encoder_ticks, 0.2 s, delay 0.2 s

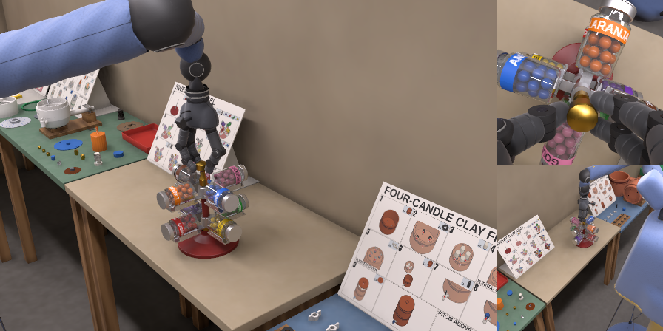R joints 114 44 -118 111 -74 12 46, 716 -272 237, -1 0 -100, -33 95 1, 20, tips 0 -22 176, 15 20 177, -15 21 178. Torso joints 746. Base. Camera -6 -1582 899, 50 76 -41, 82 -57 -5
3342,2551,706,3315,1207,2185,2567,20,0,-22,176,15,20,177,-15,21,178,746,0,0,2048

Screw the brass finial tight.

3319,2561,740,3318,1186,2171,3079,5,0,0,166,15,4,171,-15,2,171,746,0,0,2048
